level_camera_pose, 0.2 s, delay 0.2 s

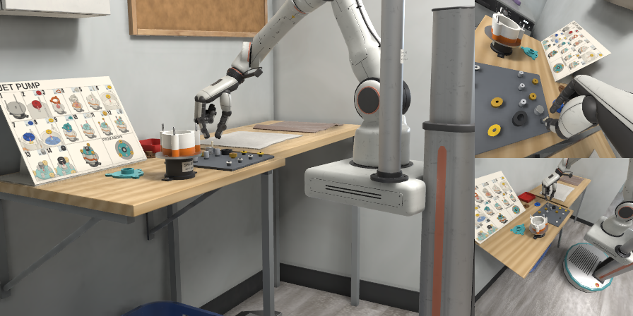R -89 252 1876, -6 100 -2, -94 -6 -33, 5, tips 21 47 176, 22 85 178, 9 62 105, -14 57 94, -30 56 84. Base. Camera 1174, 0 18 98, 100 2 0
R478563719494600498406494467005t500500500i500500500m500500500r500500500l500500500 B500500500

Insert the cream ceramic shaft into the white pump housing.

R478567719t500500501i500501500m500499500
